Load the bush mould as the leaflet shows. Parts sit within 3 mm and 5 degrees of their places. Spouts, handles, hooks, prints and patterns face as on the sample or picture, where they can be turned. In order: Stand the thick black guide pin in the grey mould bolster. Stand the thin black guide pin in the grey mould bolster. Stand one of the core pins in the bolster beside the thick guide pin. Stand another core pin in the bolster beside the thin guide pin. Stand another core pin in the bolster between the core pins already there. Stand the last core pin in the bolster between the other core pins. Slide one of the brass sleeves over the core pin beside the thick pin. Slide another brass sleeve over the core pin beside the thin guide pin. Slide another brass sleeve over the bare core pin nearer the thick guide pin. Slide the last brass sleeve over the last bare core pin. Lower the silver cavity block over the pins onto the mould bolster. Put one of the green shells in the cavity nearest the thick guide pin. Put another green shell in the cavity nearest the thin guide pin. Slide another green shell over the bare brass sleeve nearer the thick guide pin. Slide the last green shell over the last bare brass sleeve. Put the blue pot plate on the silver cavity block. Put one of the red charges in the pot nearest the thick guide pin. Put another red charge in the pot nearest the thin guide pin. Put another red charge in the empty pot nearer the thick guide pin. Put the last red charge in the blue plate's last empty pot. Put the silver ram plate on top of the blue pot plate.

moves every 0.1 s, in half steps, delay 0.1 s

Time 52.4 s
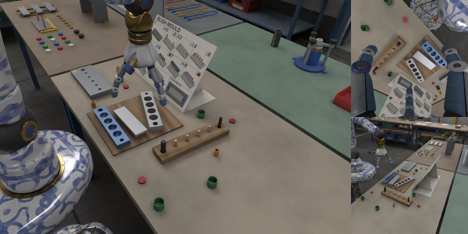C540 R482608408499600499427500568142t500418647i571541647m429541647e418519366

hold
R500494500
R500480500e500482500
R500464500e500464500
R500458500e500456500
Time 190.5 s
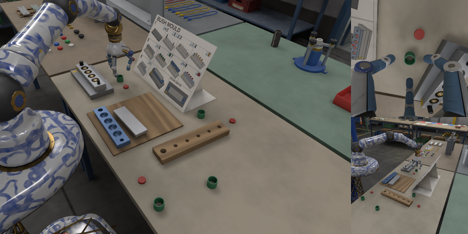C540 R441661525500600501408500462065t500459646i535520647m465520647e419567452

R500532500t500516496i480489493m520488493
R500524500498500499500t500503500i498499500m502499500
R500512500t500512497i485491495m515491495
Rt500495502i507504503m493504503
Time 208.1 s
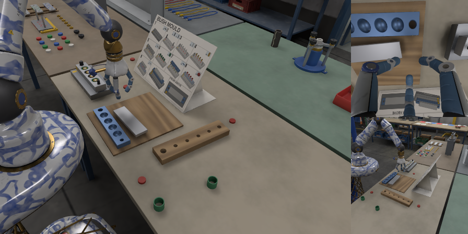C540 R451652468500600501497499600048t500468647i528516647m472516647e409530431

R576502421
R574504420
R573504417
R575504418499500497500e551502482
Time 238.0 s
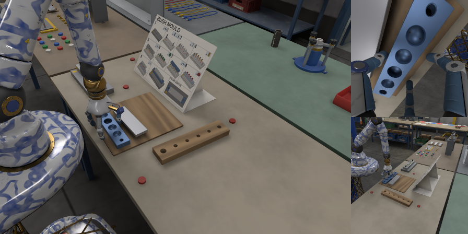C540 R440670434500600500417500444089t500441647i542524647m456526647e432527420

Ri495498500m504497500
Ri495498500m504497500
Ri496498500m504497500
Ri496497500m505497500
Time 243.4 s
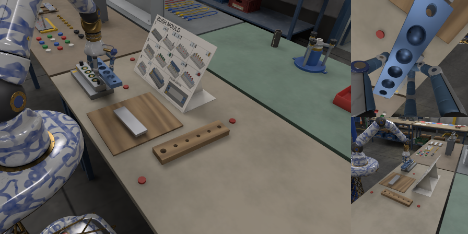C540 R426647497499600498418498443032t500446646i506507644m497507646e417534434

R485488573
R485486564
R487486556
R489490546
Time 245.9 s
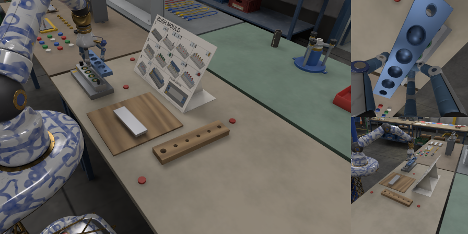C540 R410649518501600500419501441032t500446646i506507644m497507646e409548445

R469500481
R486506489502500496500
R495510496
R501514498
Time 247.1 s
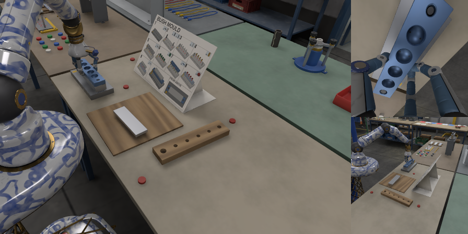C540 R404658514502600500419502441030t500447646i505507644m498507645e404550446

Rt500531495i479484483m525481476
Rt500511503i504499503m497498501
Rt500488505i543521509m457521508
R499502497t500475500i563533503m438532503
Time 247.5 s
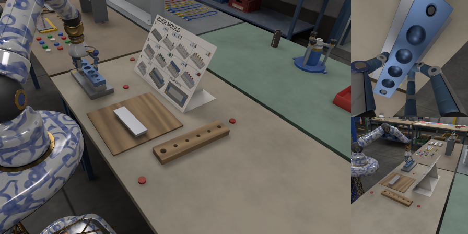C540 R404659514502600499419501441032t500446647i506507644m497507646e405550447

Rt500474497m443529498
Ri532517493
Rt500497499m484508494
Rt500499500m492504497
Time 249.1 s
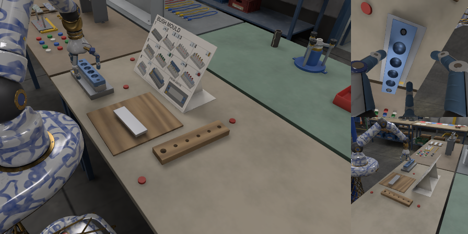C540 R408650503502600500407502463099t500438647i549528647m453527646e405538438

R521500443500534500500t500508500i490494496m511494494e493470472
R521500443500534500500t500508500i490494493m510494491e493472472
R521500443499534502500t500509500i490494489m511493489e500474473
R525500443499534502500t500510498i489494490m510494492
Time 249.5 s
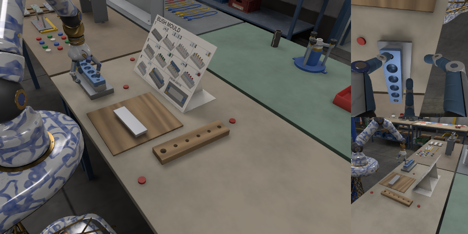C540 R412650492501600500401501486075t500447647i538522645m465520642e405531432

R523500442500534500500t500512492i491495493m503498495
R521500443500536500500t500512489i497498497m502499499
R521500443499536502500t500512489i498499499m502499500
R522500444499534502500t500510495i496498498m504498498
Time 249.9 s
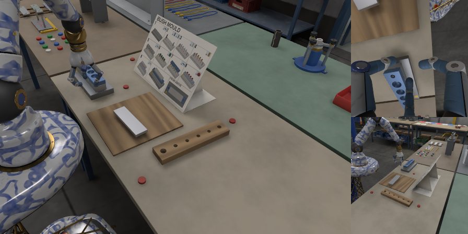C540 R417650478500600501401500516048t500463639i525515633m474515633e405525425

R522500446498530499500t500509500i485492492m514492492
R516500457498522499500t500495503i499500500m500501500
R512500470500512500500t500497498m497502502
R507500486t500500497
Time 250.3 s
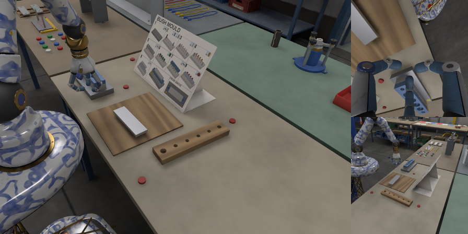C540 R421650466500600500408500538029t500472636i517510629m483510629e407521420

Rt500511494i494496497m506496497
Rt500517491i483490489m517490489
Rt500499500i503501501m497501501
hold
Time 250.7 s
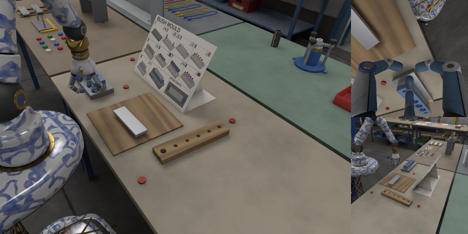C540 R422650464500600501408500540021t500480629i515509628m485509628e407521419

hold
Ri505503502m495503502
R500500500
hold
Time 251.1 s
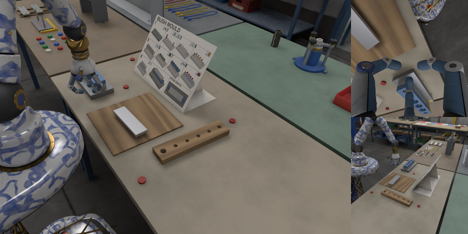C540 R422650464500600500408500540039t500472632i524513633m476513632e407521419

hold
B502501500
B507503500
B514507500
B521511500
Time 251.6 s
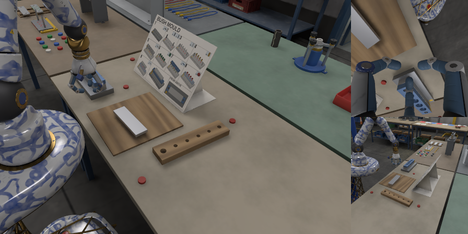C540 R423650466500600501408500540039t500472632i524514633m476513632e407521420

B528514500
B533516500
B537518500
B540520501
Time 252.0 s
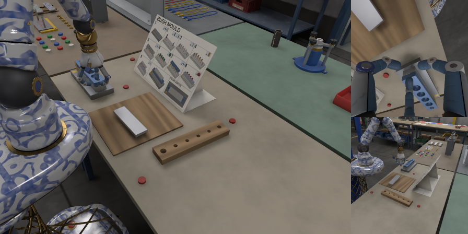C540 R427650480500600501408500540039t500472632i524514633m476513632e411521433

B542521501
B542520500
R500500500 B541520500
B538519500
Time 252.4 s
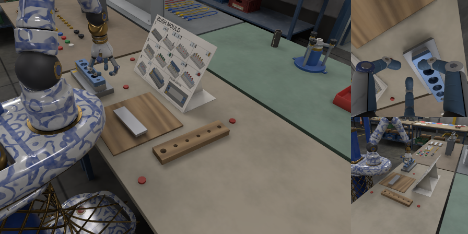C540 R433650500500600500408500540039t500472632i524514633m476513632e417521452

B534517500
B529514500
B523511501
B516508501
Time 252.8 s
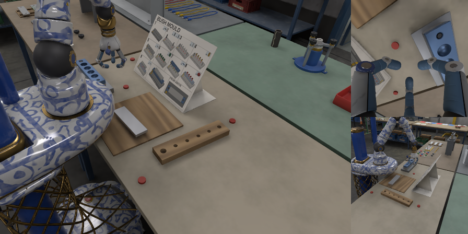C540 R438650516500600500408500540039t500472632i524514633m476513632e422521469

B508504500
hold
hold
hold
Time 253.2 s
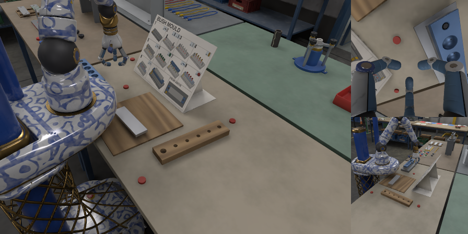C540 R438650519500600500408500540039t500472632i524514633m476513632e423521474

hold
hold
hold
R498502513
R496506527
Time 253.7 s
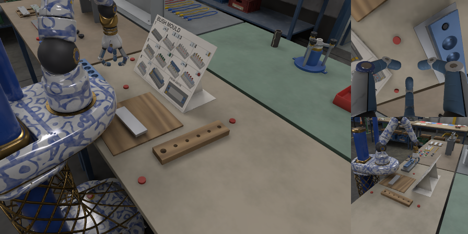C540 R438650519500600500408500540039t500472632i524514633m476513632e423521474

R492510545
R490514562
R491518578
R494520590
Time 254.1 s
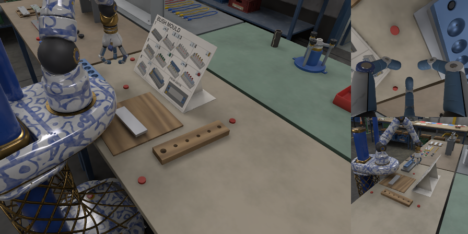C540 R437652529500600500408500540039t500472632i524514633m476513632e423525480

R501522596
R508522595
R518522593
R526522593
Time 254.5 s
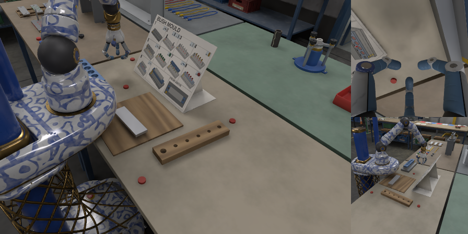C540 R437656547500600499408500539039t500472632i524514633m476513632e423538492

R534522590502500501500e517576548
R540520583
R539518572
R536516559
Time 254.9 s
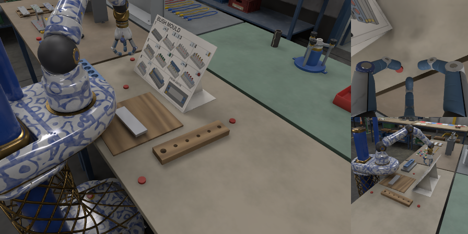C540 R444662569500600499408500540039t500472632i524514633m476513632e427555503

R528512543
R518506527
R509502513
hold
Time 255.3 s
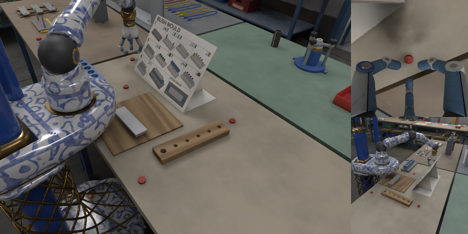C540 R450665579500600499408500540039t500472632i524514633m476513632e431567508

hold
hold
R500510496
R501522494500502500500
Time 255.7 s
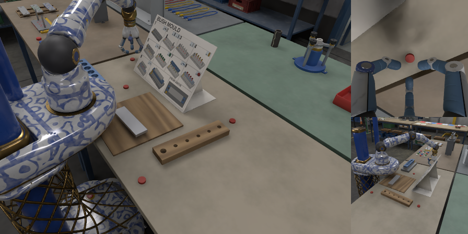C540 R450665579500600500408500540039t500472632i524514633m476513632e431568508

R501532494
R501538494
R499534497
R498526499
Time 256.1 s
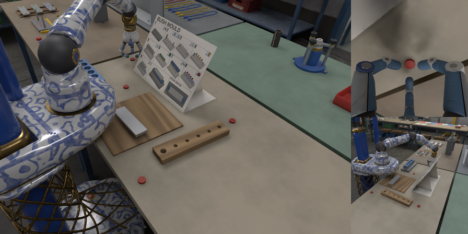C540 R450672578500600500409500540039t500472632i524514633m476513632e432571509

R500512500
hold
hold
Rt500504500i498499500m502499500
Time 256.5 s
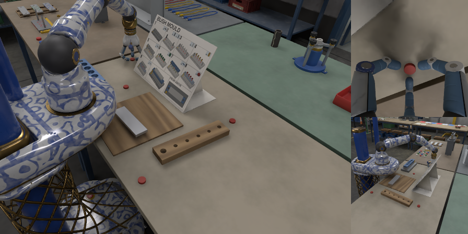C540 R450675578500600500409500540039t500472632i524514633m476513632e432573509

Rt500506500i496498500m504498500
hold
Rt500504500i496498500m504498500
Ri496497500m504498500
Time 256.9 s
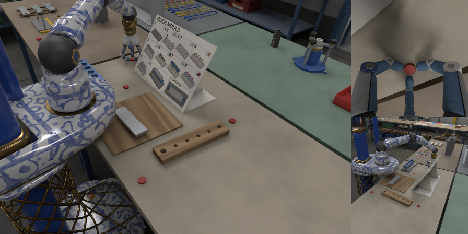C540 R450675578500600500409500540030t500478632i520512633m480512632e432573509

Rt500502500i496497500m504498500
Rt500503500i496497500m504498500
Rt500503500i496498500m504498500
Rt500504500i495498500m504498500
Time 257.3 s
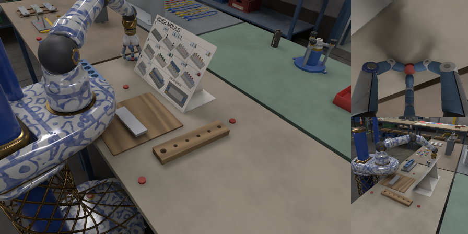C540 R450675578500600500409500540022t500480633i516509633m483510632e432573509

Rt500504500i500501500m499500500
Rt500499500i498500499m501499499
Rt500501498i495498497m505497497
Rt500503498i493496496m508496496
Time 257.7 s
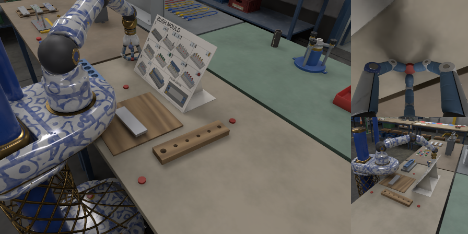C540 R450675578500600500409500540020t500483633i515509633m484509633e432573509

Rt500503498m507497496
hold
R500496500
R500488500
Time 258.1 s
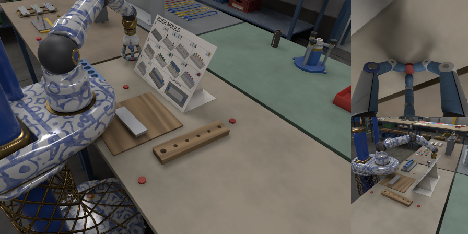C540 R450675578500600500409500540019t500482632i515508633m484509633e432573509

R501478498
R497470496
R489458490
R476454480500502500500
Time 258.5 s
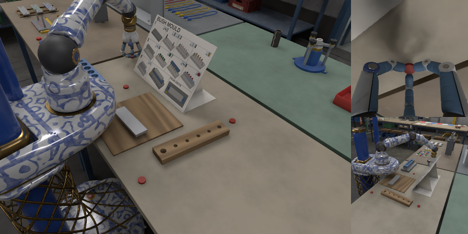C540 R450670577500600500409500540019t500482632i515508633m484509633e432569508

R456460461500504500500
R440468445500506500500e456424472
R431472436500506500500e449426467
R427472431497506501500
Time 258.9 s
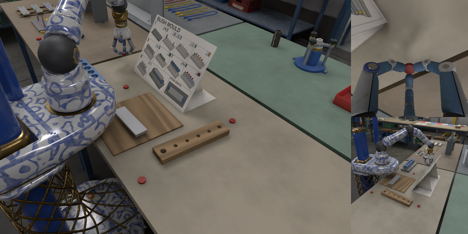C540 R441662570500600501410500543019t500482633i515508633m484509633e425554503

R427472431497508501500
R427472431497508501500
R427474431497506501500
R426474433498506499500
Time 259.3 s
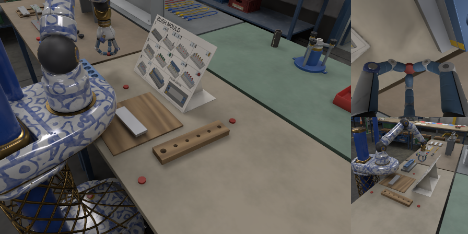C540 R423655553500600501412500548019t500482633i515508633m484509633e415539494

R426472433500506500500
R427474434499506502500
R436478440497506501500e464468456
R446484452497506501500
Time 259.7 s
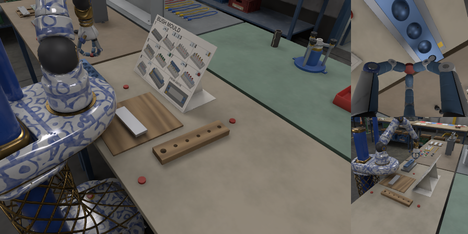C540 R408650540500600501414499552019t500482633i515508633m484509633e407528482

R463496467
R479506479
R491506491
hold
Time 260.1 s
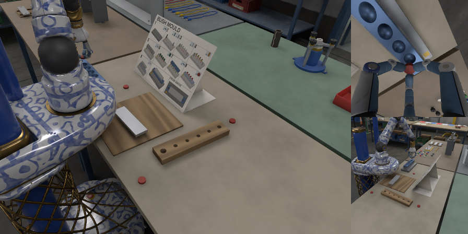C540 R399649531500600501416500554019t500482633i515508633m484509633e402525477

hold
hold
R499518497
R500534496
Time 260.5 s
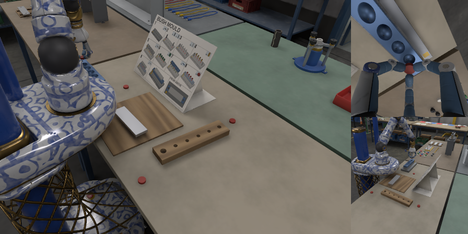C540 R399649531500600500416500554019t500482633i515508633m484509633e402525477

R502536496
R501532498
R501518498
hold
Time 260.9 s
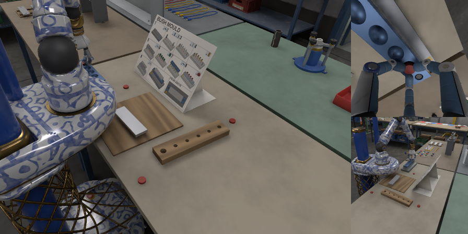C540 R399657530500600500416500554019t500482633i515508633m484509633e402529481

hold
R500500500
R500500500i495498497m505497497
R500498500t500501499i498499499m502499499
Rt500499500i501500500m499500500
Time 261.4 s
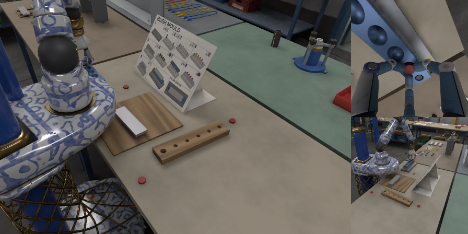C540 R399657530500600500416500554019t500482633i515508633m484509633e402529482

R500496500t500498500i501501500m499501500
R500494500t500498500i502501500m498501500
R501486498500502500500t500494500i506504500m495503500
R505476498500504500500t500492500i508505500m493505500
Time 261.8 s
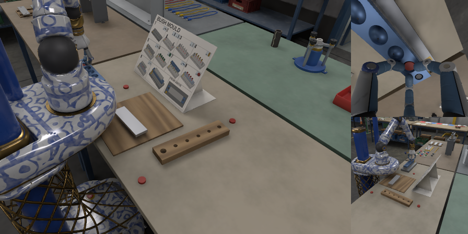C540 R399656530500600500416500554023t500480633i517509633m482509633e402529481

R519474493500508500500
R536480486500512500500
R558492477500518500500
R576504472500522500500
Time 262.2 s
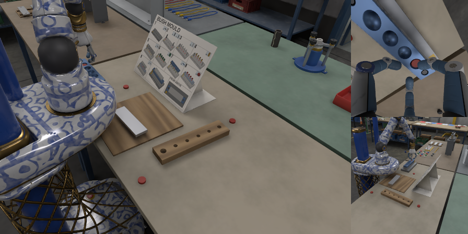C540 R405652528500600501420500560039t500473632i524513633m476514633e404525477

R586510468498526499500
R592510466498528499500e532496498
R593512463500528500500e536496499
R593514463500526500500
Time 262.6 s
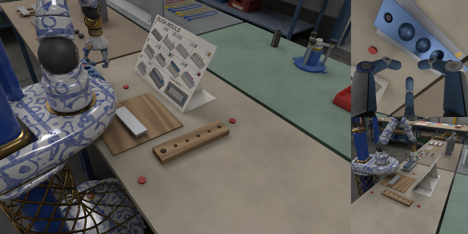C540 R422653522500600500432500573039t500473633i524514633m476514633e412523477

R591518464498526499500
R587524466498526499500
R571532472500524500500
R554536480501520498500
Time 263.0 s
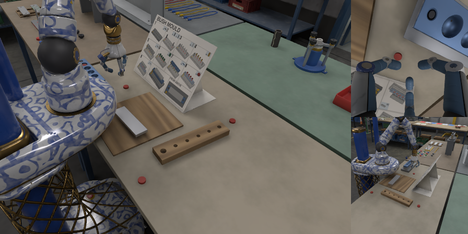C540 R444658513499600500451500587039t500473633i524514633m476514633e423524478

R535532488499512497500
R517524493
R506512496500502500500
hold
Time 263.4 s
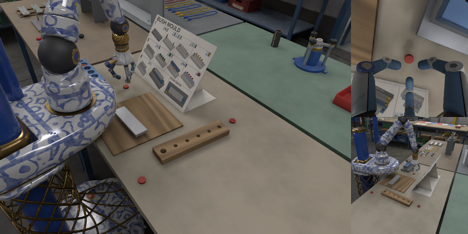C540 R450665510500600500457500590039t500473633i524514633m476514633e430528482

R500500500
hold
R500502500
R500510500
R501520498501498498500
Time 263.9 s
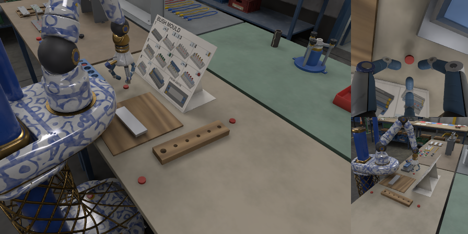C540 R450666510500600500458500591039t500473633i524514633m476514633e430528483

R501530498
R500538496
R501534498
R500524500
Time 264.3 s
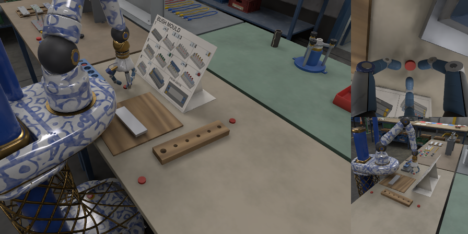C540 R450673510500600500457500590039t500473633i524514633m476514633e433533487

R500512500
hold
hold
Rt500504500i497498499m503498499
Rt500506500i495497499m505497499
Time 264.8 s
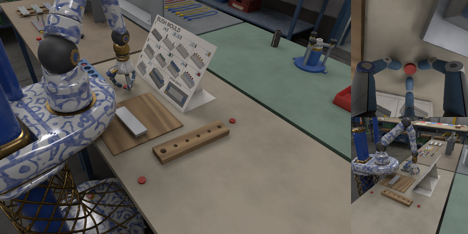C540 R450675510500600500457500590039t500473633i524514633m476514633e435535489

Rm505497500
Rt500503500i496498500m504498500
Rt500502500i496498500m504498500
Rt500502500i496498500m504497500
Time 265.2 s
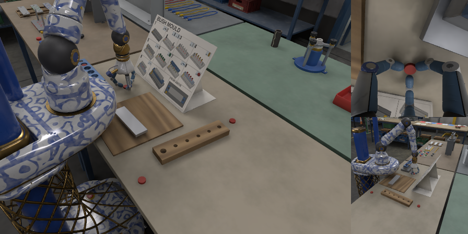C540 R450675510500600500457500590027t500479633i519511632m481511633e435535488

Rt500503500i496498500m504497500
Rt500504500i496498500m504497500
Rt500504500i500501500m500501500
Rt500500499i498499498m503499498
Rt500502497i495497496m506497496
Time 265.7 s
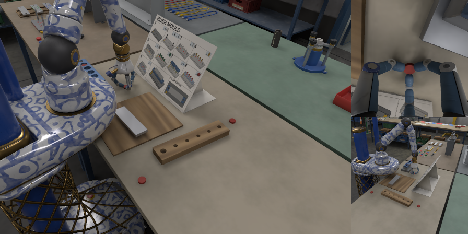C540 R450675510500600500457500590021t500482633i516509633m484509633e435535488

hold
Ri496497498
R500494500t500504498i495497498m505496497
R500488500
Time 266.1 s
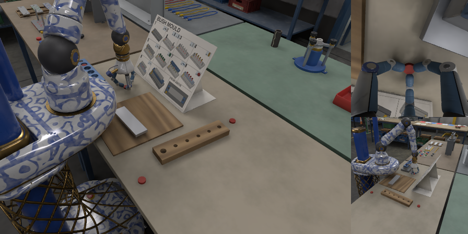C540 R450675510500600500457500590020t500481632i515509632m485509632e435535488

R501478498
R498468499
R490452497500506500500
R476438495500514500500
